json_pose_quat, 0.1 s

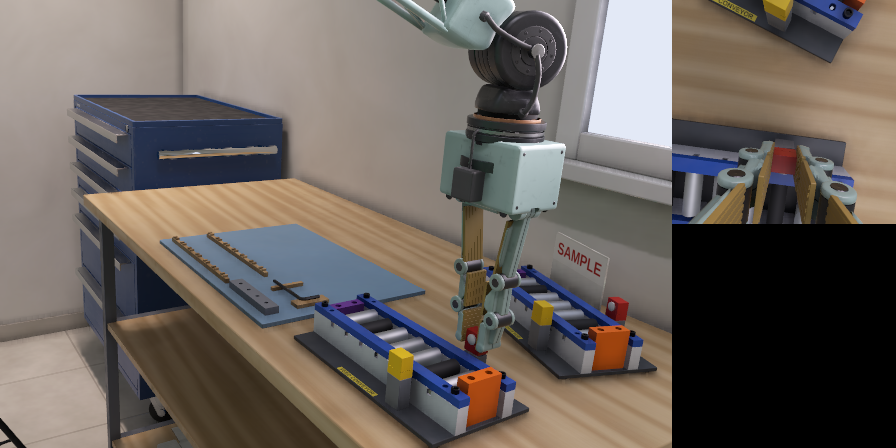R 1019 -421 85, 0 0 -100, -1 -100 0, 23. Base. Camera 421 -951 429, 55 79 -27, 83 -56 6
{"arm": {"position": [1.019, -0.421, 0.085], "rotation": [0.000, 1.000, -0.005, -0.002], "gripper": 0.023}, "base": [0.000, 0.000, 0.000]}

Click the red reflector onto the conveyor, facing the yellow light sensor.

{"arm": {"position": [1.019, -0.421, 0.078], "gripper": 0.012}}
